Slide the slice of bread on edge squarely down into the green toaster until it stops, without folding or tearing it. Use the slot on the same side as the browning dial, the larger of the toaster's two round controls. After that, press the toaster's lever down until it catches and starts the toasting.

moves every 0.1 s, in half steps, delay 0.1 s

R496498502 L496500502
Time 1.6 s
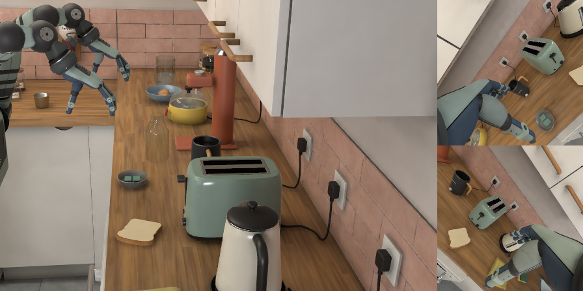C523 R428617577499600500599501513080t513490603i518589604m503590605r489590602e352596595 L424621666500600500401500486081t513510603i518411604m503411605r489410602e346601690

R499508507500494500500t500503501i500497501m500496500r500496500
R503526512500486500500t500507501i500493501m500493500r500493500e503500512
R511544519500476500500t500510501i500490501m500490500r500490500e504500513
R514556524499468498500t500511500i500490500m500489500r500490500e507500510
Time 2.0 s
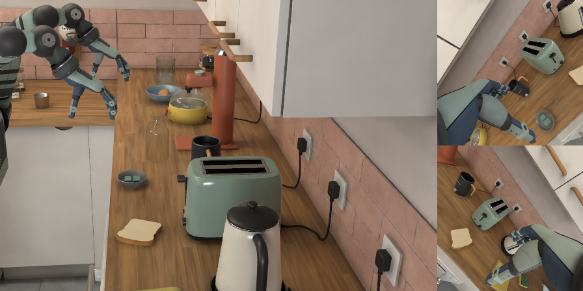C523 R429620578499600500598501520077t513495605i518583606m503584605r490584602e353596596 L424621666500600500401500486081t513510603i518411604m503411605r489410602e346601690

R515564526499464498500t500511500i500490500m500489500r500489500e510502502 L497498504
R516566528500462500500t500511500i500490500m500489500r500489500e513504494
R518568527500462500500t500511500i500489500m500489500r500489500e522506490
R517568525500462500500t500506500i500498500m500499500r500495500
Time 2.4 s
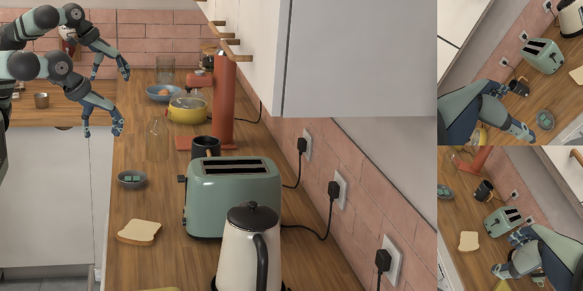C523 R433634584499600500589501546050t513508605i518570606m503571605r490571602e354596597 L424621666500600500401500486081t513510603i518411604m503411605r489410602e346601690

R515566526500462500500t501518497i500492499m500496499r500496500
R516564528499462498500t500501500i500498500m500497500e534516483
R517566530499462498500t500502500i500496500m500497500e536518483
R516566528500462500500t500494501i500501500m500499500e541520478
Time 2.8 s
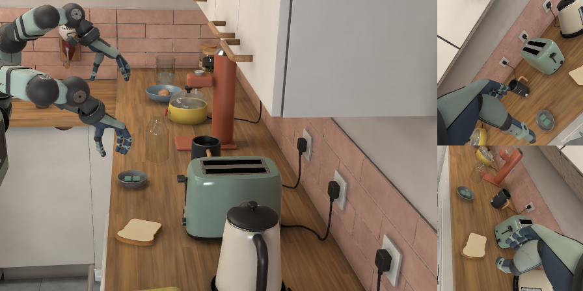C523 R437649589499600500572500569034t513518604i518564605m503565605r490565602e361599595 L424621666500600500401500486081t513510603i518411604m503411605r489410602e346601690

R515566526500462500500t500497500e544524476
R515566526500464500500e545528478
R518566527500464500500e547532477
R518566527500462500500e549536476
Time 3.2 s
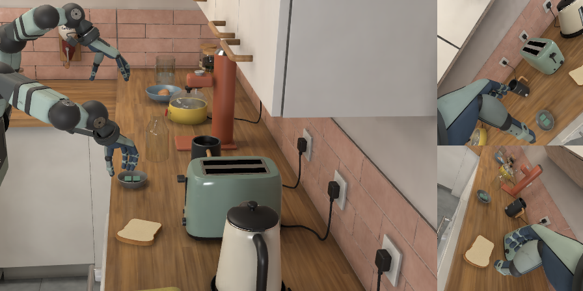C523 R441664594499600500551500586038t513514604i518565605m503565605r490565602e370603591 L424621666500600500401500486081t513510603i518411604m503411605r489410602e346601690

R516566528499462498500e548540475
R516566528499464498500e550544480
R516566528500464500500e553550481
R515566526500462500500e553554481
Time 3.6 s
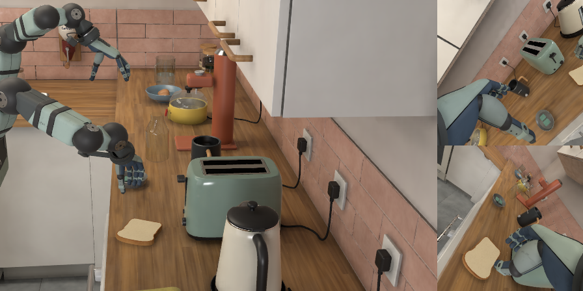C523 R445678600499600500525500597038t513514604i518565605m503565605r490565602e379611586 L424621666500600500401500486081t513510603i518411604m503411605r489410602e346601690

R515566526502462499500
R516566528502462499500
R516566528499464498500
R516566528499464498500e545574492
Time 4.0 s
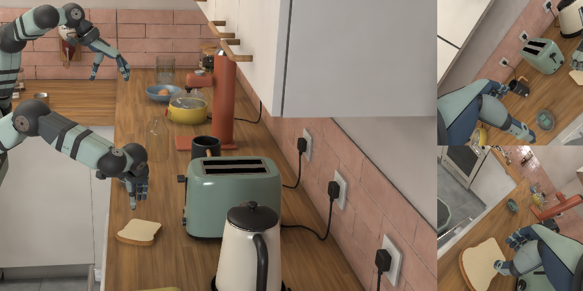C523 R449693605499600500496500600038t513514604i518565605m503565605r490565602e391624583 L424621666500600500401500486081t513510603i518411604m503411605r489410602e346601690

R512556525500468500500
R509542518500474500500
R503526512499484498500
hold
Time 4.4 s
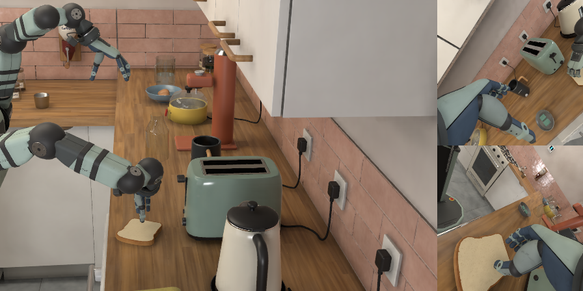C523 R452704609499600500475500597038t513514604i518565605m503565605r490565602e399638582 L424621666500600500401500486081t513510603i518411604m503411605r489410602e345601690

hold
hold
R496498502
R496502502
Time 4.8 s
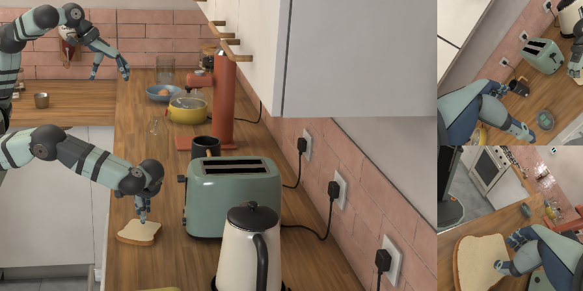C523 R452705610500600500474500597038t513514604i518565605m503565605r490565602e400639583 L423621666500600500401500486081t513510603i518411604m503411605r489410602e345601690

R495516498
R494528496
R496534495500498500500
R496530495
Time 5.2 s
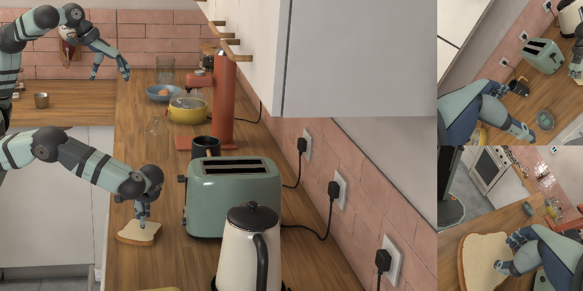C523 R452709609500600500474500596038t513514604i518565605m503565605r490565602e400641583 L424621666500600500401500486081t513510603i518411604m503411605r489410602e345601690

R495516498
hold
R495500503500500500500
hold
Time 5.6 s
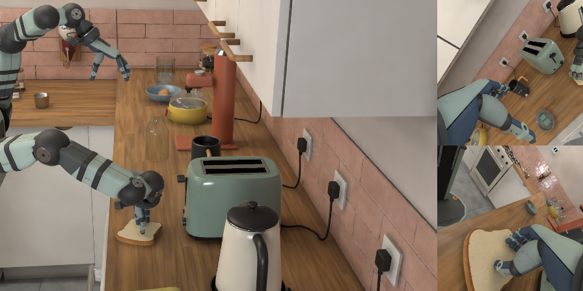C523 R452712608500600500473500596038t513514604i518565605m503565605r490565602e401643583 L424621666500600500401500486081t513510603i518411604m503411605r489410602e345601690

R495500504500502500500
R488500517500510500500
R481500529500518500500
R475498536500524500500
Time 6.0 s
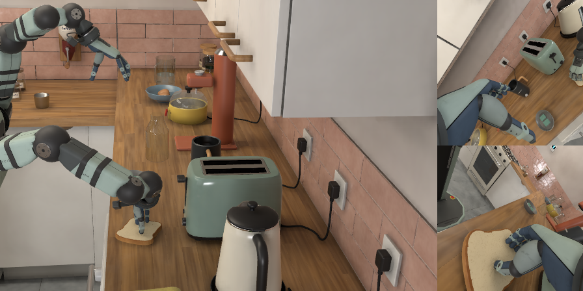C523 R451713610500600500478500597038t513514604i518564605m503565605r490565602e401641585 L424621665500600500401500486081t513510603i518411604m503411605r489410602e345601690

R475498536500528500500t500500501m500500501
R477498535500530500500
R476500534500532500500
R476500534500532500500t500501500
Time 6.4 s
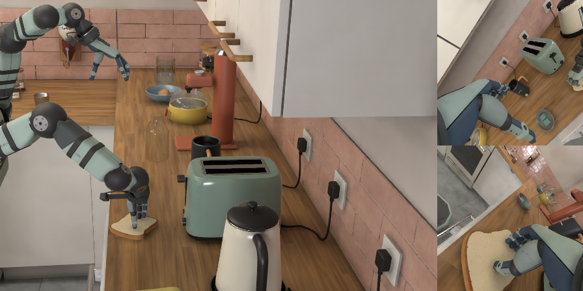C523 R446712618500600501499499600039t512513605i518564605m503564605r490565602e397629594 L423621666500600500401500486081t513510603i518411604m503411605r489410602e345601690

R477498535500530500500
R475498536500530500500
R475498536500530500500t501501500
R477498535500530500500
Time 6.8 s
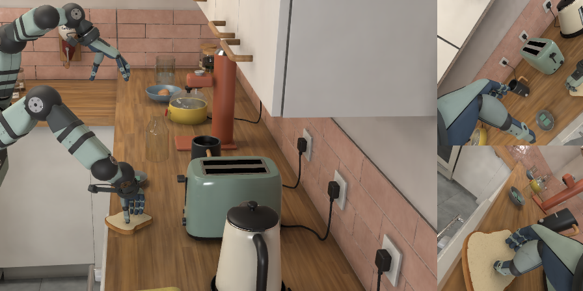C523 R442713625500600500522500598038t512514605i518564605m503564606r490565602e392621603 L424621666500600500401500486081t513510603i518411604m503411605r489410602e345601689

R478500537500530500500t501501499
R477500535500530500500
R477498535500530500500
R475498536500530500500t501501500
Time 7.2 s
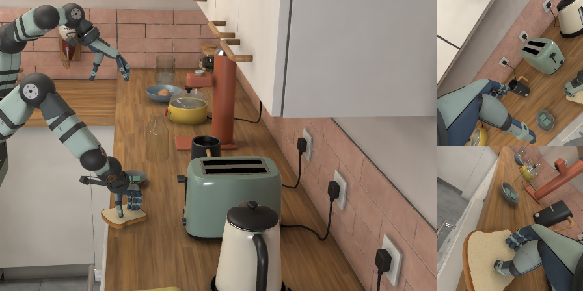C523 R438713632500600500543500590037t512514604i518564605m503564606r490565602e386615611 L424621666500600500401500486081t513510603i518411604m503411605r489410602e346601689

R475500536500530500500m500501499
R477500535500530500500
R479500535500530500500e472486538
R481500529500526500500e475486521
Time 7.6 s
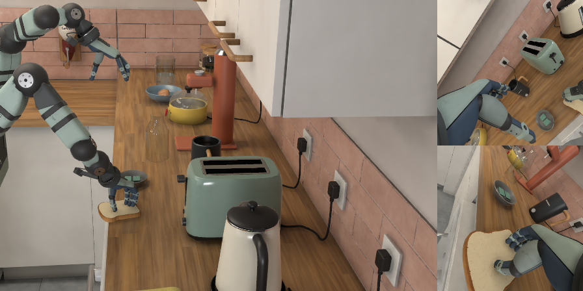C523 R433713639500600500562500578037t513515604i518564605m503565605r490565602e380611620 L424621666500600500401500486081t513510603i518411604m503411605r489410602e346601689

R483498524500520500500e481488507
R489498514499512498500t501500500e489492501
Rt500499500m500500501e498498501
R498500501500500500500
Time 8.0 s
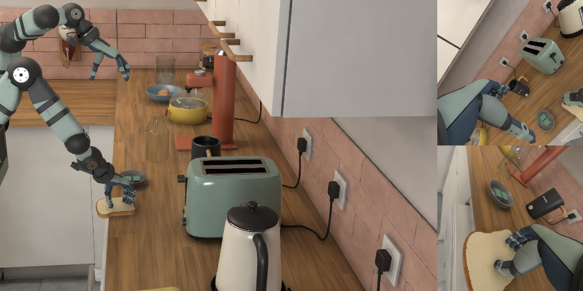C523 R431712643500600500572500570037t513515604i518565605m503565605r490565602e375608623 L424621666500600500401500486081t513510603i518411604m503411605r489410602e346601690

hold
Ri500501500r500501500
R496486500505498497500t500497501i500503500m500503500r500503500 L496500502
R496468500513494494500t500496501
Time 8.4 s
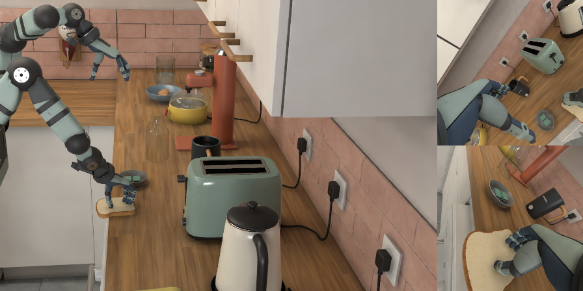C523 R431712643500600501572500570038t513514604i518565605m503565605r490565602e375608622 L424621666500600500401500486081t513510603i518411604m503411605r489410602e346601690

R490464498520490490500t500497500
R480476496528484489500t500500499
R474490497531480490500
R472498498531478490500m500499500
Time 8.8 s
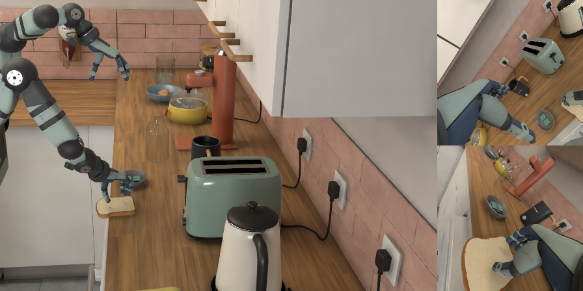C523 R428707644506598518564483575044t513511604i518567605m503568605r490568602e376606612 L423621666500600499401500486081t513510603i518411604m503411605r489410602e346600690

R470500499531478490500
R470500501531478490500
R470500501531478490500
R470500501529478491500
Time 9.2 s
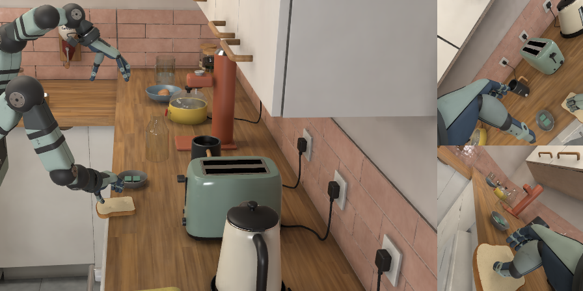C523 R422706644509591541550461577043t513512604i518567605m503567605r490568602e384613594 L424621666500600500401500486081t513510603i518411604m503411605r489410602e346600690

R471502501530478492500
R471502501531478491500
R471502501531478490500
R470502501531476490500e521574443
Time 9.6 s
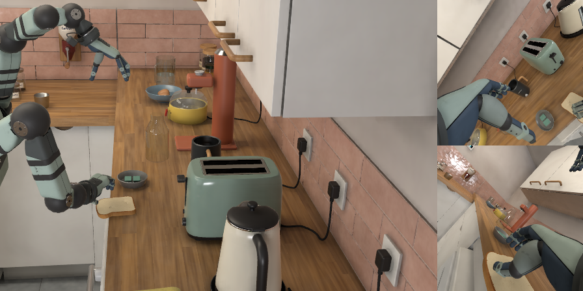C523 R417706644506579561534441573043t513512604i518567605m503567605r490568602e390625580 L424621666500600500401500486081t513510603i518411604m503411605r489410602e346600690

R470502503531476490500e510576433
R472502502531478491500e505580437
R471502501531480491500e503582447
R473504500531482490500e501590451
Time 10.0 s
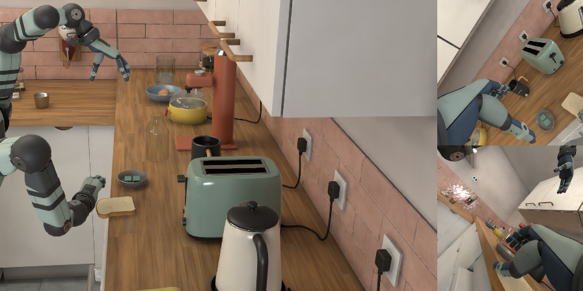C523 R411707645500562578518423561043t513512604i518567605m503567605r490568602e393641567 L424621666500600500401500486081t513510603i518411604m503411605r489410602e346601690

R481510493532488489500e494598452
R490518485534498488500e486608453
R498522479537508489500e479614461
R503526474535514490500e475612472
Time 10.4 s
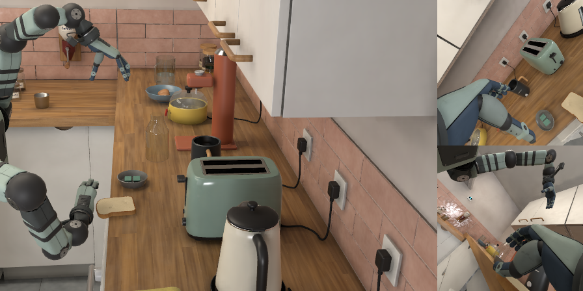C523 R408709643500541591507409541043t513512604i518567605m503567605r490568602e392660557 L424621666500600500401500486081t513510603i518411604m503411605r489410602e346600690

R505528473533516491500e474606484
R505528473532516489500e474606497
R505524478529516491500e469596500
R503520483523512493500e463582498
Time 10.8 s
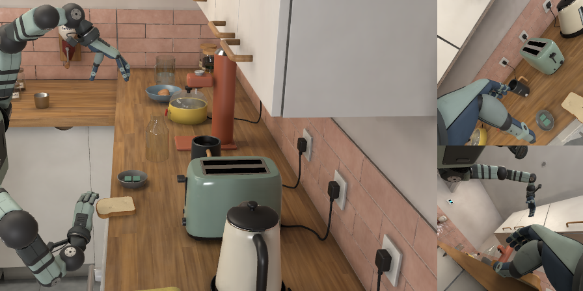C523 R410714637513518598503402517043t513512604i518567605m503567605r490568602e386683553 L424621666500600500401500486081t513510603i518411604m503411605r489410602e346601690

R501512488514508498500e470554497
R498504496506504499500
hold
hold
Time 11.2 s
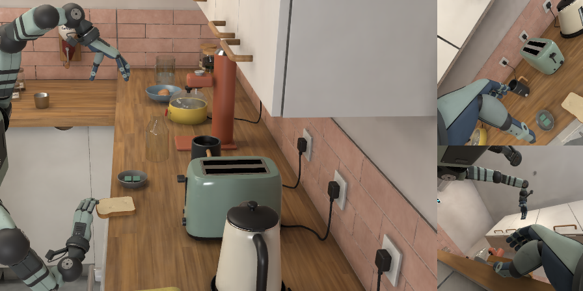C523 R411716635518509598501400509043t513512604i518567605m503567605r490568602e380695552 L424621666500600500401500486081t513510603i518411604m503411605r489410602e346601690

hold
hold
hold
R495496503
hold
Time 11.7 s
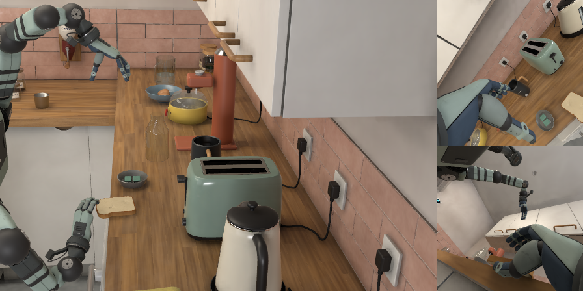C523 R411716635518509598502400509043t513512604i518567605m503567605r490568602e381695553 L424621666500600500401500486081t513510603i518411604m503411605r489410602e346601690

R497498504
hold
hold
R514496511t500502501i500498501m500498500r500498500e503506505
R532494520t500505501i500495501m500494500r500494500e506512513
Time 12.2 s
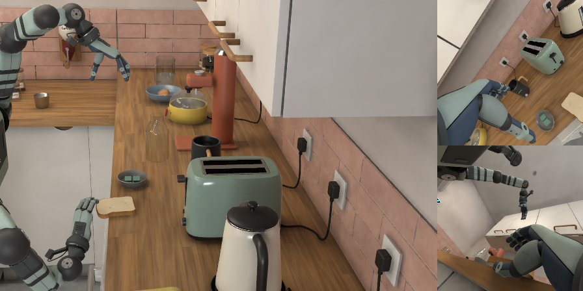C523 R411716635518509598502400509043t513512604i518567605m503567605r490568602e381695553 L424621666500600500401500486081t513510603i518411604m503411605r489410602e346601690

R538494524t500509500i500491500m500491500r500491500e504516513
R535494523t500511500i500489500m500489500r500489500e502518513
R520494515t500511500i500489500m500489500r500489500
Rt500510500i500493500m500494500r500495500
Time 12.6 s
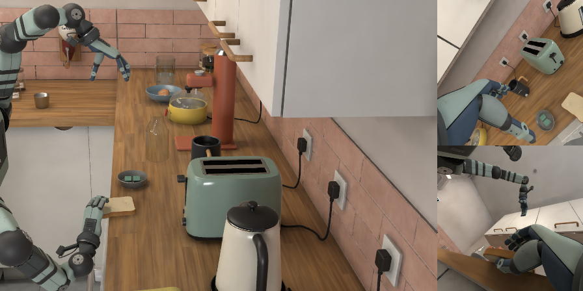C523 R418715639518509598501400508026t513519605i518559606m503558606r490559602e381698555 L424621666500600500401500486081t513510603i518411604m503411605r489410602e346601690

Rt500504500i500494500m500495500r500495500
Rt500502499i500497499m500499499r500496500
Rt500504498i500495498m500497499r500493500
Rt500509497i500493498m500496499r500492500
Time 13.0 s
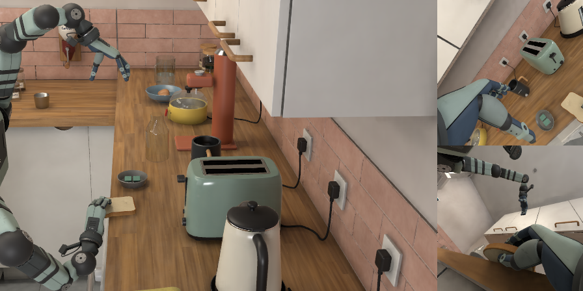C523 R419714640518509598502400509011t513527605i518551606m503551605r490551602e382698555 L424621666500600500401500486081t513510603i518411604m503411605r489410602e346601690

Rt501511497i500493498m500496499
hold
hold
Rt500505499
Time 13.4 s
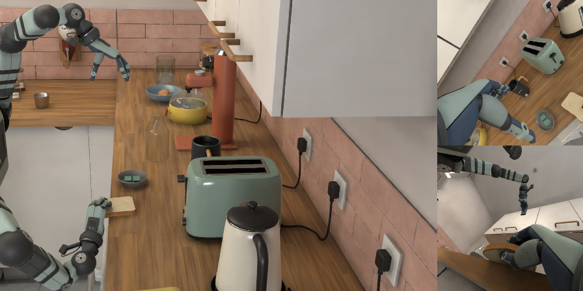C523 R419714640518509598502400509001t513533603i518546604m503548604r489544603e382698555 L424621666500600500401500486081t513510603i518411604m503411605r489410602e346601690

Rt500502500i499498500m500499500
R501490502503502507500t500501500
R504478503506502517500t501500500i500498500r500498499e487500486
R504466505509502527500m500499500e482498482
R506460504511502532500t500499500i500499500e488490484
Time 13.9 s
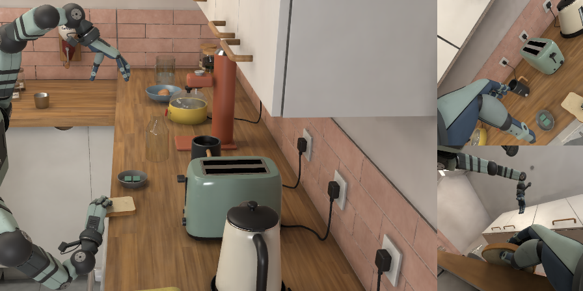C523 R420712640519508598508400506002t513532604i517546605m503547605r489543602e381698554 L424621666500600500401500486081t513510603i518411604m503411605r489410602e346601690

R506456504514502533500r500499500
R509456505514502533500
R509456505513502536500
R509456505513504536500
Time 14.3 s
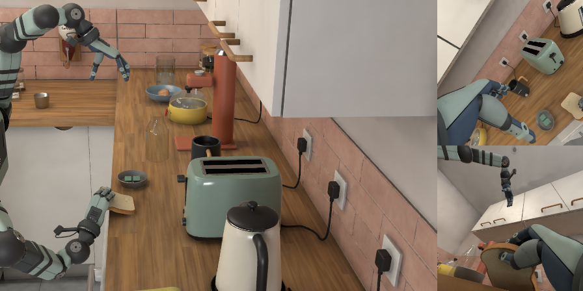C523 R422704641519503598532405497004t513530604i517546605m503547605r489542602e378695551 L424621666500600500401500486081t513510603i518411604m503411605r489410602e346600690

R513450505514506533500
R520444506513508531500
R534434506515514531500
R548428508514520529500t500500501
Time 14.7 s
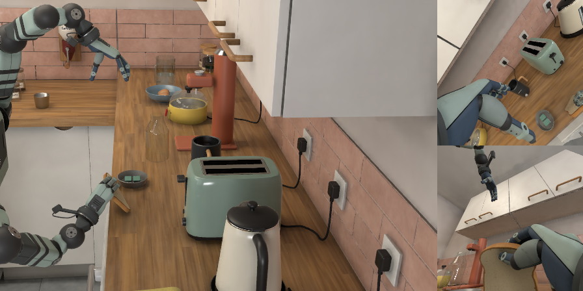C523 R426693641523498597554417486004t513530604i517546605m503547605r489542602e377691548 L424621666500600500401500486081t513510603i518411604m503411605r489410602e346601690

R555422509512524525500m500501500
R560418509511526523500
R562416508514526524500t500502500m500499501r500499500
R561418511514526524500t500502499
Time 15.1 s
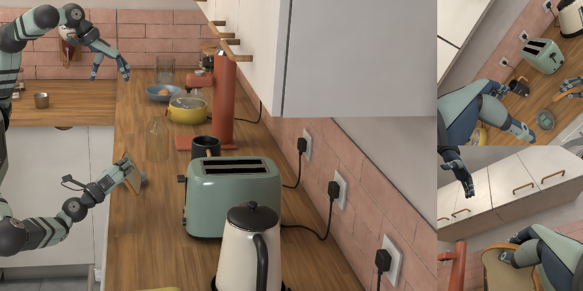C523 R438677643539495592566431469005t513529605i517546605m503547605r489542602e382686549 L424621666500600500401500486081t513510603i518411604m503411605r489410602e346601690

R561416511513526523500i500499500
R562416510511528523500i500498500r500499500
R562416510511528523500
R562418510511526523500t500502500
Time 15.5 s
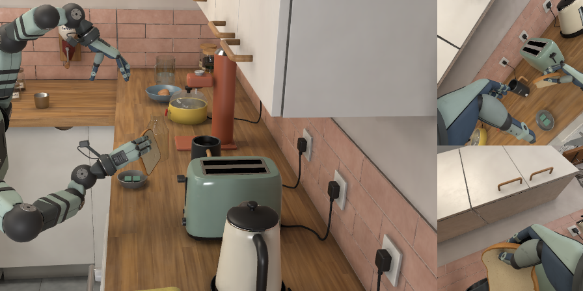C523 R453660644556495582569447450003t513530604i517546606m503546606r489541602e390679556 L424621666500600500401500486081t513510603i518411604m503411605r489410602e346601690

R563420507511528523500m500499499e534460537
R563426501511530523500e529478542
R565444488510530524500r500499500
R569462473505530524500
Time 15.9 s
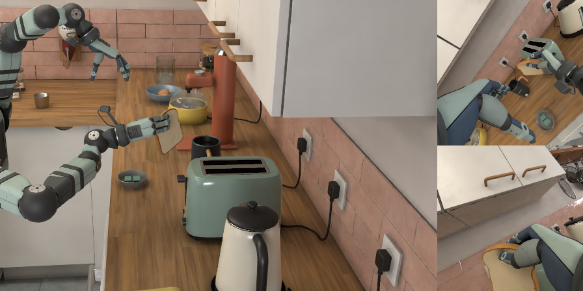C523 R468643645572499569564464432003t512530605i517545606m503546605r489540602e397671564 L424621666500600500401500486081t513510603i518411604m503411605r489410602e346601690

R571484459502530523500
R570496453500530522500
R570500451500530522500
R570500451500530522500
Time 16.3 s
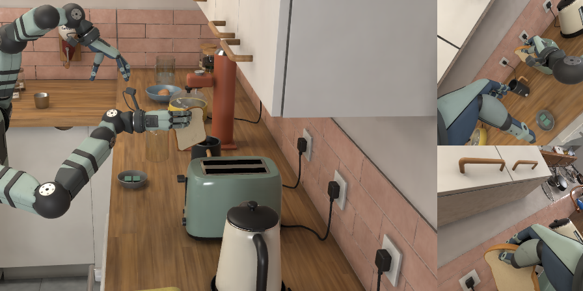C523 R484639636585511552553476418003t512530605i517545606m503546605r489540602e402674574 L424621666500600500401500486081t513510603i518411604m503411605r489410602e346601690

R570498453499532521500
R570498453497532521500
R570498453498530523500
R568498452499530521500
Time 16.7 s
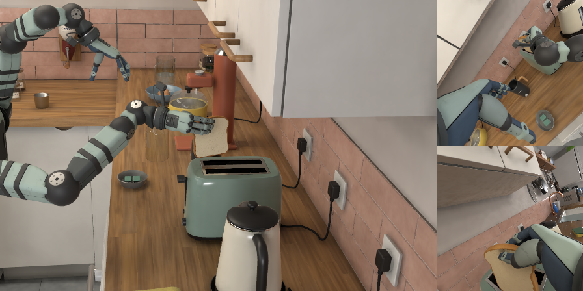C523 R500640625592526531536483408003t512530605i517545606m503546605r489540602e406669585 L424621666500600500401500486081t513510603i518411604m503411605r489410602e346601690

R554498460499524516500
R538496473499518512500
R517496485
R503494496500504500500
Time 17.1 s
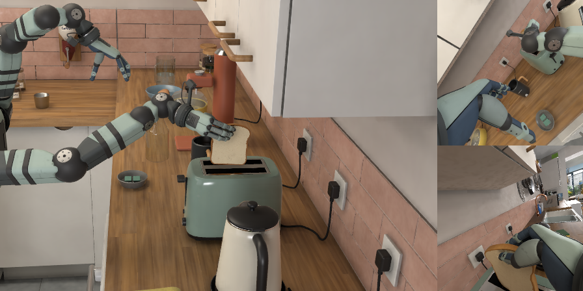C523 R513641615591538515521486403002t512530605i517545606m503546605r489540602e408659598 L424621666500600500401500486081t513510603i518411604m503411605r489410602e346601690

hold
hold
hold
hold
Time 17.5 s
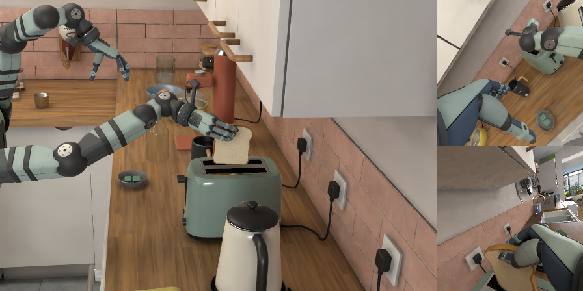C523 R514640615591538513520487403002t512530605i517545606m503546605r489540602e407658599 L424621666500600500401500486081t513510603i518411604m503411605r489410602e346601690

hold
hold
hold
hold
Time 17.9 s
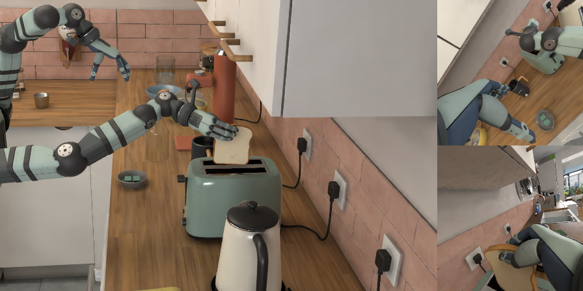C523 R514640615592538513520487403002t512530605i517545606m503546605r489540602e407658599 L424621666500600500401500486081t513510603i518411604m503411605r489410602e346601690

hold
hold
hold
hold
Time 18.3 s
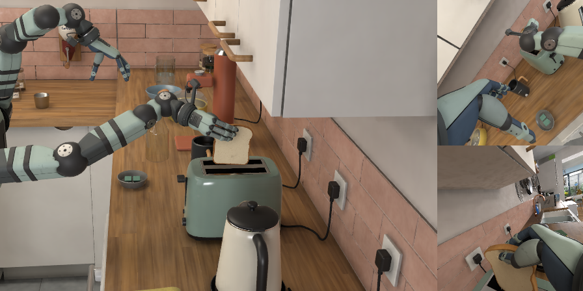C523 R514640615592538513520487403002t512530605i517545606m503546605r489540602e407658599 L424621666500600500401500486081t513510603i518411604m503411605r489410602e346601690

R497502495497492499500
R499508489494484496500
R500522487496484495500
R499534489496488497500
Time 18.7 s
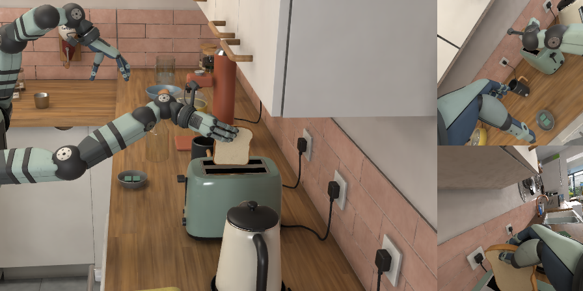C523 R514641614591537517525484404002t512530605i517545606m503546605r489540602e407660595 L424621666500600500401500486081t513510603i518411604m503411605r489410602e346601690

R498544496497492499500
R497548504
R495552504
R496552502
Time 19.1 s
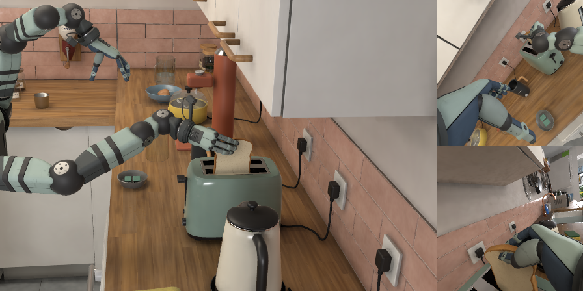C523 R515650612590537522530482406002t512530605i517545606m503546605r489540602e407666589 L424621666500600500401500486081t513510603i518411604m503411605r489410602e346601690

R496550500
R496542502
R496526502
R496506502
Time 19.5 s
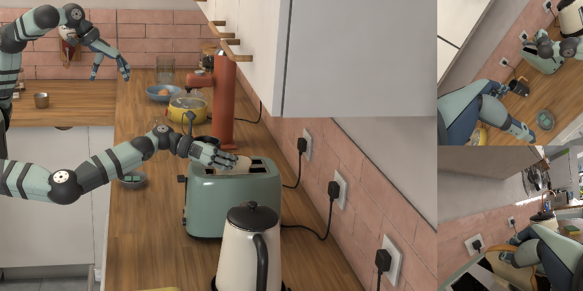C523 R514661612590537522530482406002t512530605i517545606m503546605r489540602e406672586 L424621666500600500401500486081t513510603i518411604m503411605r489410602e346601690

hold
hold
hold
Rt500499500i500502500m500503501r500504500
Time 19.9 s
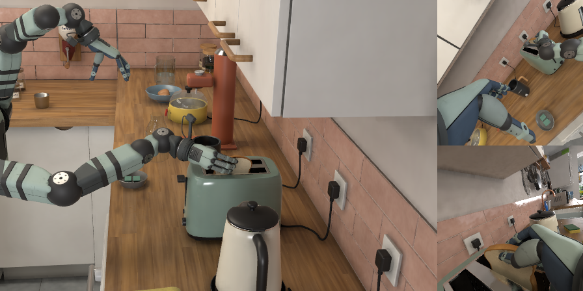C523 R514662612590537522530482406002t512530605i517545606m503546605r489540602e406672586 L424621666500600500401500486081t513510603i518411604m503411605r489410602e346601690

Rt500494500i500508500m500508501r500512501
Rt500491500i500512500m500511500r500514500
Rm500509500
Rr500508499
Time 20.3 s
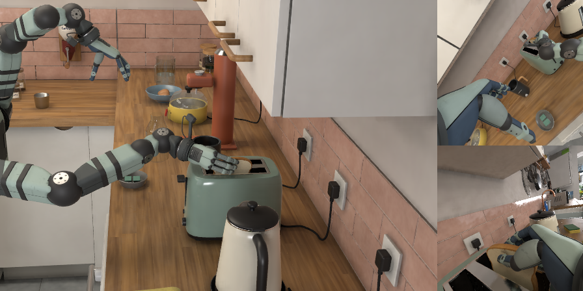C523 R514662612590537522530482406017t512524605i517554606m503554605r489551602e406672586 L424621666500600500401500486081t513510603i518411604m503411605r489410602e346601690

Rm500502500r500506500
Rr500504500
hold
hold
hold
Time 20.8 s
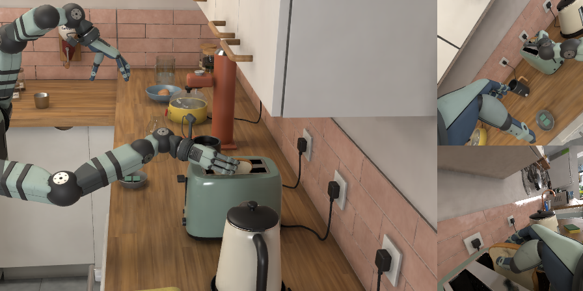C523 R514662612590537522530482406024t512521605i517558606m503558605r489558602e406672586 L424621666500600500401500486081t513510603i518411604m503411605r489410602e346601690

hold
R494496501
R478480500496502500500
R457464499489506501500
R429462501482508500500
R406474503478510500500
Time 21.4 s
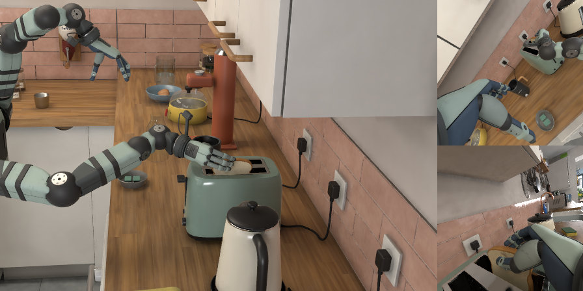C523 R510659612591538519529479407024t512521605i517558606m503558605r489558602e405671583 L424621666500600500401500486081t513510603i518411604m503411605r489410602e346601690

R392488506474512501500
R390500507474514501500
R402522508472514502500
R418540509472512502500e487490473
